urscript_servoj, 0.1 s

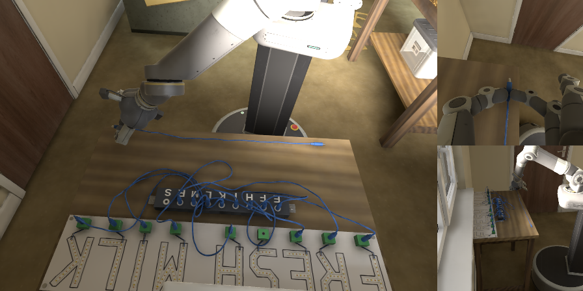R joints -15 59 -50 111 25 9 120, 532 -387 48, 8 -63 -77, -94 -30 15, 3, tips 0 -16 159, 30 101 174, 0 10 161, -30 100 174. Torso joints 767. Base. Camera 892 53 645, -54 -19 -82, -35 94 2
servoj([-0.2586, 1.0369, -0.8643, 1.9409, 0.4444, 0.1520, 2.0891])
rq_move(250)
set_thumb([0.000, -0.016, 0.159])
set_index([0.030, 0.101, 0.174])
set_middle([0.000, 0.010, 0.161])
set_ring([-0.030, 0.100, 0.174])
set_torso([0.767])
set_base([0.000, 0.000, 0.0000])

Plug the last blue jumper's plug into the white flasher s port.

servoj([-0.2721, 1.0290, -0.8802, 1.9345, 0.4363, 0.1846, 2.0828])
rq_move(255)
set_thumb([0.000, -0.004, 0.151])
set_index([0.030, 0.100, 0.174])
set_middle([0.000, -0.009, 0.148])
set_ring([-0.030, 0.096, 0.176])
